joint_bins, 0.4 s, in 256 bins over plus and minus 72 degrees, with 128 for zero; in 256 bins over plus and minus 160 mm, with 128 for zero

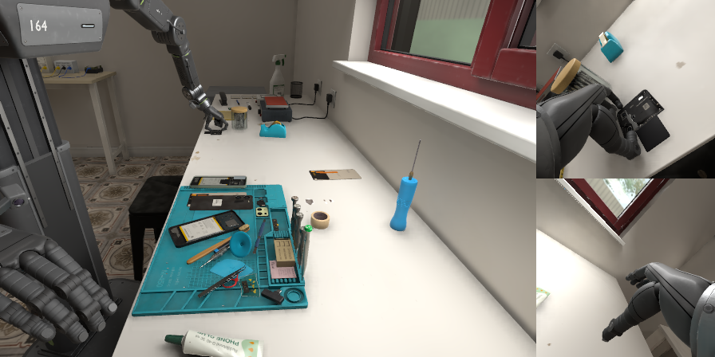R joints -28 24 22 119 26 -27 5, 429 -404 940, 54 -8 -84, 83 -12 55, 81, tips 13 -10 103, 18 89 104, 3 90 105, -11 90 102, -24 88 86. L joints -2 73 -93 42 69 42 50, 138 684 748, -3 -1 -100, -96 -28 3, 28, tips 13 -12 91, 13 -67 91, 5 -37 53, -9 -35 48, -18 -34 44. Torso joints 819. Base. Camera 638 -551 1180, -18 87 -45, 98 21 2

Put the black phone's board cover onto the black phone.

128 128 128 128 128 128 128 255 128 128 128 128 128 128 128 128 128 128 128 128 128 128 128 127 135 130 138 131 127 123 40 128 128 128 128 128 128 128 128 128 128 128 128 128 128 128 128 128 128 128
